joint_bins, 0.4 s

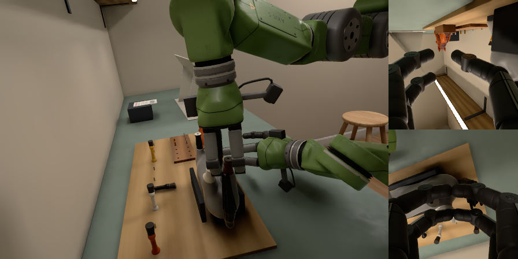R joints -15 28 55 26 123 148 73, 596 -47 141, -6 4 -100, 45 89 0, 0, tips 19 -8 130, 18 6 130, -18 7 131, -18 -8 131. L joints -29 9 -6 97 78 -55 -144, 489 -213 80, 32 -92 -21, 95 32 6, 21, tips 18 4 145, 18 -33 147, -18 -33 146, -18 109 122. Torso joints 689. Base. Camera 733 260 359, -24 -89 -38, -94 31 -12

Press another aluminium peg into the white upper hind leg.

128 130 129 126 127 130 127 0 128 127 129 128 129 129 128 129 128 128 127 128 128 128 128 128 128 128 128 44 128 128 128 128 128 128 128 128 128 128 128 128 128 128 128 128
